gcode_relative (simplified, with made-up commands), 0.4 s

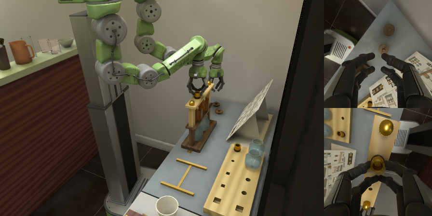R 361 126 285, 0 0 -100, -99 -11 0, 24, tips 19 -20 147, 18 20 147, -18 7 142, -18 -4 142. L 411 445 154, 0 0 -100, 85 52 0, 14, tips 18 15 147, 18 -15 147, -18 -15 146, -18 15 146. Base. Camera 603 -1013 878, -32 80 -51, 94 34 -6

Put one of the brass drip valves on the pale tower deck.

T1 G91 G1 X0.7 Y0.1 Z1.8 A0.0 B0.0 C0.0 S29.6
T1 M100 (thumb) 0.0 -20.8 7.1
T1 M100 (index) 0.0 28.6 10.5
T1 M100 (middle) 0.0 14.3 6.0
T1 M100 (ring) 0.0 -14.3 6.6
